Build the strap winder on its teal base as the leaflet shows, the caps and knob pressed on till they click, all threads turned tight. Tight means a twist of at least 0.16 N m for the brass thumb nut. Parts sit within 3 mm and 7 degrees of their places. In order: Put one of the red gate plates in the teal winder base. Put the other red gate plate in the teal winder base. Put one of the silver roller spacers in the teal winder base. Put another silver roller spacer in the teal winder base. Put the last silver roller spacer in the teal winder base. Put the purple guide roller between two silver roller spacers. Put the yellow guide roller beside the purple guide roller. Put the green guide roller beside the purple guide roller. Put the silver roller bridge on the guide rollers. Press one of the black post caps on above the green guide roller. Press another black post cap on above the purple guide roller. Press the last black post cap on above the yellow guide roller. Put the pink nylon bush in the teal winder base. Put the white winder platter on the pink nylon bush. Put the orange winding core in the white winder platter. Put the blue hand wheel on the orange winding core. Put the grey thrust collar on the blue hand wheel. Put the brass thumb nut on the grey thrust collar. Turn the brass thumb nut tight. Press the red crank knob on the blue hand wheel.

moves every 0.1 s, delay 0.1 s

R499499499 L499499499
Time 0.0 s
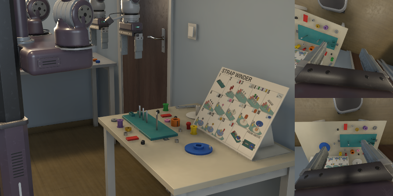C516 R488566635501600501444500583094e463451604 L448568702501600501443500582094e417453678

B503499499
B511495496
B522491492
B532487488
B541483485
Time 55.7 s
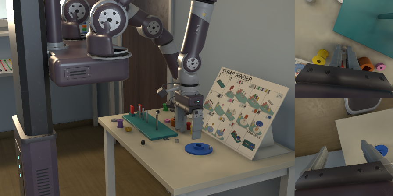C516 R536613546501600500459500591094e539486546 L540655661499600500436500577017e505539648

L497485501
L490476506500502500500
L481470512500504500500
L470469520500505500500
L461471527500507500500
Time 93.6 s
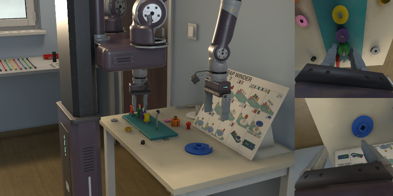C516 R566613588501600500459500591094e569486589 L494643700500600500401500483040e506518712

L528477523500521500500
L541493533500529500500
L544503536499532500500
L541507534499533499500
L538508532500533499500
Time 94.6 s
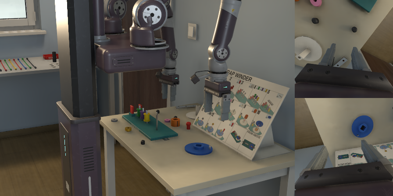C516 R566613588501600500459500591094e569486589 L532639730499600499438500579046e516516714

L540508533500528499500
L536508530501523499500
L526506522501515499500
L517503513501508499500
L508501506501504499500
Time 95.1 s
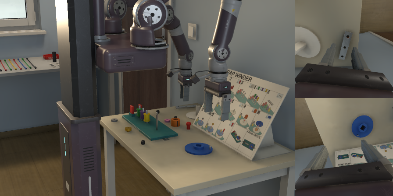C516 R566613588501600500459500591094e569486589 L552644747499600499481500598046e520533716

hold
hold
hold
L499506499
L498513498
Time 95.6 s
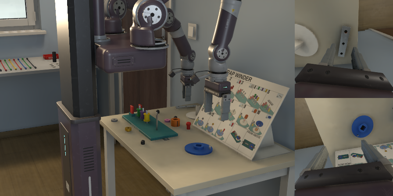C516 R566613588501600500459500591094e569486589 L554645748500600500484500599046e520535716

L498518498
L499520499
L499516499
L499509500500499500460
L499504500500499500460
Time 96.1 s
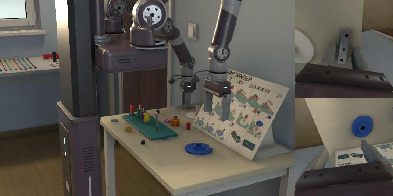C516 R566613588501600500459500591094e569486589 L554654748500600500484500599046e519547715

L499501499500500499460
L500499499500500499490
L500498499500500500490
L499494499500500500490
L499490500
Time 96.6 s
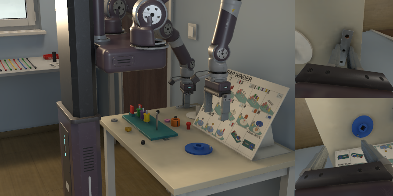C516 R566613588501600500459500591094e569486589 L554655748500600500484500599023e519548715

L499487500
L499488499
L499492499
hold
hold
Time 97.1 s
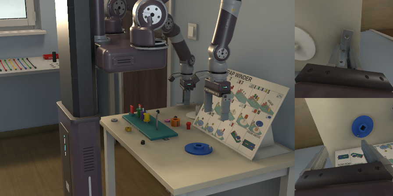C516 R566613588501600500459500591094e569486589 L554650748500600500484500599023e520541716

hold
B496501500
B486505500
B472510500
B459514500
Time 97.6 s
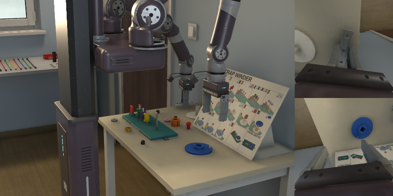C516 R563614588500600500459500591094e567486588 L551651748499600500484500599023e517541716

B451517501
B449518501
L500499500 B452517500
B459514500
B471510500
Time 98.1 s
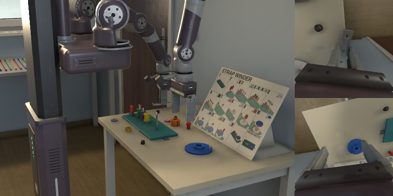C516 R533613585501600500459500591094e540486586 L521650745500600500483500599023e490541713

B486505500
hold
hold
hold
hold
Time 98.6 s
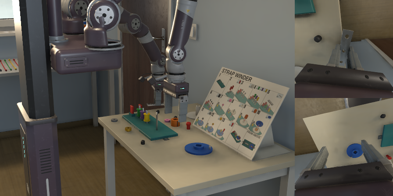C516 R529613585500600500459500591094e532486585 L517650745500600500483500599023e482542712

hold
hold
hold
hold
L498496494500502500500
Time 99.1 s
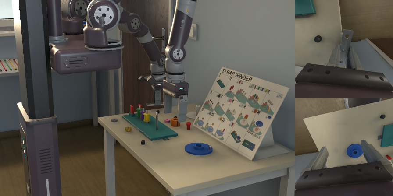C516 R528613585501600500459500591094e532486585 L516650745500600500483500599023e482541712

L495492486500505500500
L491487476500511500500
L488483467500517500500
L487481461500524500500
L486480459499528501500
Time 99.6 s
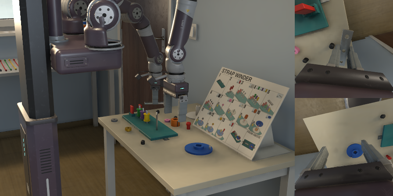C516 R528613585501600500459500591094e532486585 L512644733501600501504499600023e484530710

L486480460499530501500
L487481461500531501500
L487481462500531500500
L487481462499531500500
L486482460499531501500
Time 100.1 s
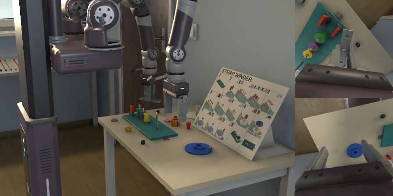C516 R528613585501600500459500591094e532486585 L505634711500600501558499581023e486512700

L486485458500530501500
L486493459500525500500
L487502464499520500500
L492509478499514500500
L496512492500508500500
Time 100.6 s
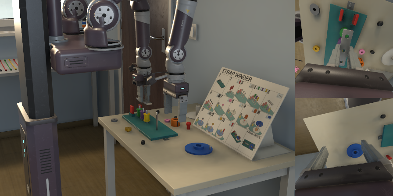C516 R528613584501600500459500591094e532486585 L499631691500600501589499546023e487504686

L498509498
hold
hold
hold
hold
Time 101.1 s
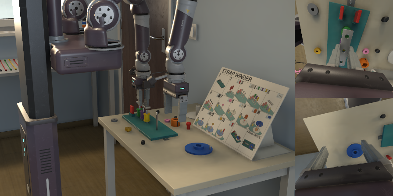C516 R528613585501600500459500591094e532486585 L498634690500600501591499542023e487508685

L499501500
L499504500
L499505500
L499504500501500500500
L499504500
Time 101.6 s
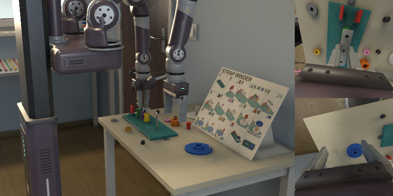C516 R528613585501600500459500591094e532486585 L498636690500600501591499542023e487509685

L499504500
L499504500
L500503500
L499503500
L499504500
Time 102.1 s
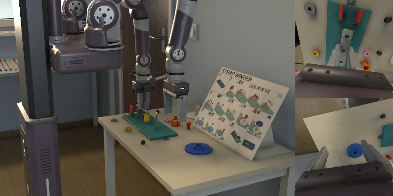C516 R528613585501600500459500591094e532486585 L499638690500600502591499542023e486512684

L499504500
L499504500
L499504500
L499503500
hold
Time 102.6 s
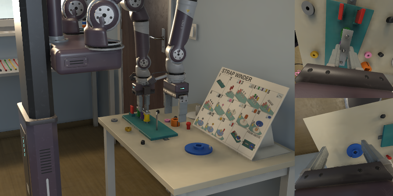C516 R528613585501600500459500591094e532486585 L499641690500600502591499542023e486515684

L499500500
hold
hold
hold
hold
L499500500500500500510
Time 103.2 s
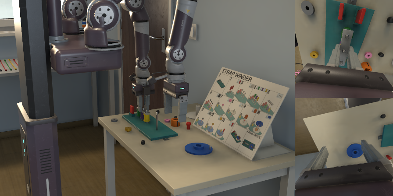C516 R528613585501600500459500591094e532486585 L498641690500600501591499542023e487515684

hold
L500500500
hold
L499498500
L499492500
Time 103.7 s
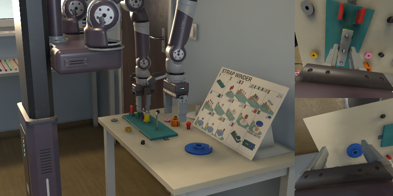C516 R528613585501600500459500591094e532486585 L499641690500600501591499542033e487515684

L500486501500500500506
L504480509
L509479519
L516489533
L522502545499500500500
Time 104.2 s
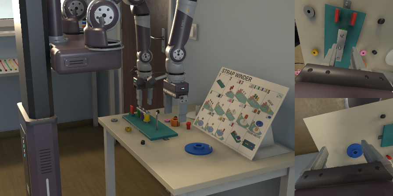C516 R528613584501600500459500591094e532486585 L501633694500600502591499542039e488508687

L524510550
L524514549
L520516543500501500500
L516517534
L510515521
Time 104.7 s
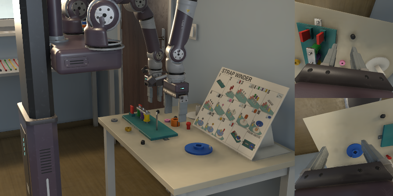C516 R528613585501600500459500591094e532486585 L513639719499600500591501542039e489518702

L505513510
L502507504
hold
hold
hold
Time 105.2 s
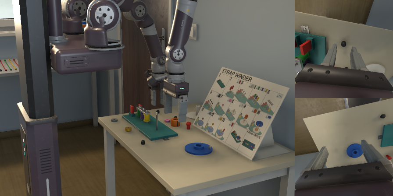C516 R528613585501600500459500591094e532486585 L517644725500600500591500541039e488527705

L499506500
L499514500
L499519499
L499520499
L499515500500500499500
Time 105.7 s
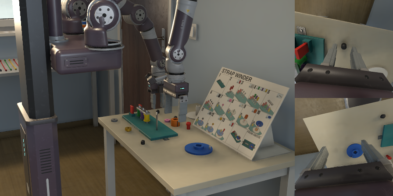C516 R528613585501600500459500591094e532486585 L516650725499600500591500541039e488532705

L499509500500500499461
L500504500
L499501499
hold
L500498499
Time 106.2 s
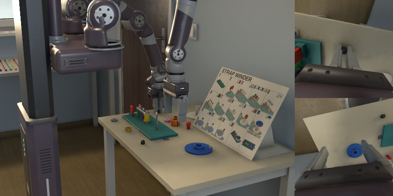C516 R528613585501600500459500591094e532486585 L516655725500600500591500541016e488538704

L500493500
L498486499
L492478492
L487471485
L479468475
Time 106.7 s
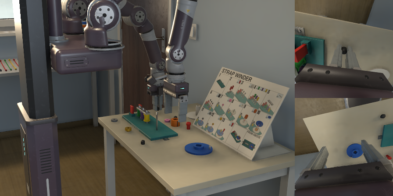C516 R528613585501600500459500591094e532486585 L515649724501600500591499541016e488531704

L473468467
L469471463499499500500
L468475463
L471482466
L475491471
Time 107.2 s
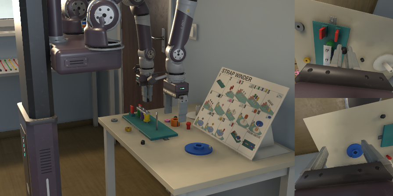C516 R528613585501600500459500591094e532486585 L501634707502600500590498543016e486508698

L484502482500500501500
L493509492
L497507497
L499502500
hold
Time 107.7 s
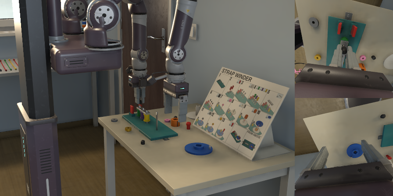C516 R529613585501600500459500591094e532486585 L494634699501600500590499543016e486508694

hold
hold
L499501500
L499503500
L499503500
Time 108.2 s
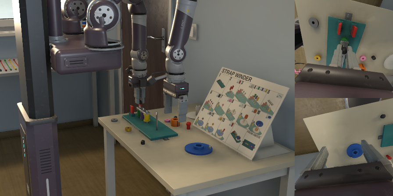C516 R528613585501600500459500591094e532486585 L494634699501600500590499543016e486508694

L499503500
L499504500
L499504500
L499504500
L499505500
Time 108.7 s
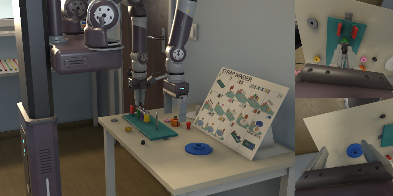C516 R528613585501600500459500591094e532486585 L494637699501600500590499543016e486510694

L499505500
L500504500
L500506500
L499508500
L499510500
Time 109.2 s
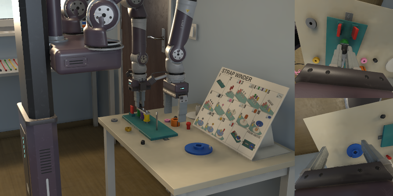C516 R528613584501600500459500591094e532486585 L494638699501600501590499543016e486512694

L499511499
L500500500
hold
hold
hold
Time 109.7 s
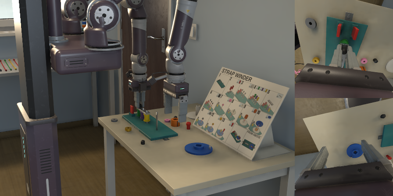C516 R529613585501600500459500591094e532486585 L494639699500600500590500543016e485513694

hold
hold
L499499499
L499498499
hold
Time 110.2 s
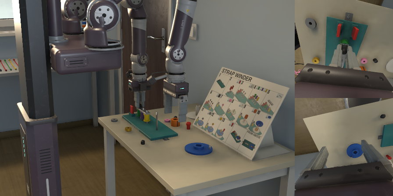C516 R528613585501600500459500591094e532486585 L494639699501600501590499543016e485513694

hold
L499498499500500500510
hold
hold
hold
